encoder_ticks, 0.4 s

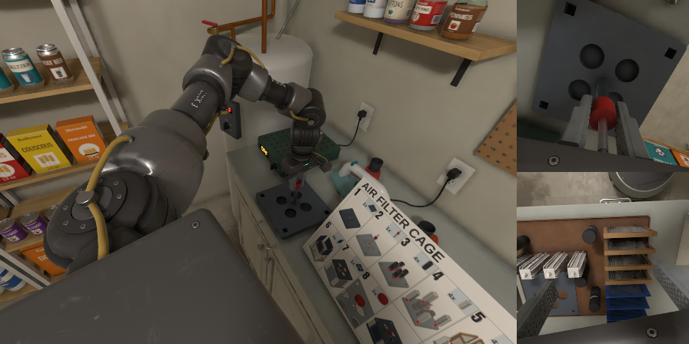R joints 148 62 -128 140 -81 28 161, 341 -390 1237, 0 0 -100, 0 100 0, 110. L joints 100 48 -128 87 -60 8 -143, 531 444 1003, 0 0 -100, -100 3 0, 26. Torso joints 886. Base. Head 54 43. Camera 99 67 1587, 43 59 -69, 81 -59 0
3736,2750,590,3639,1125,2362,3885,110,3188,2597,589,3043,1369,2140,426,26,886,0,0,2048,2663,2540

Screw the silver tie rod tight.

3736,2751,590,3640,1125,2362,3885,110,3191,2599,589,3046,1367,2141,426,40,886,0,0,2048,2662,2540
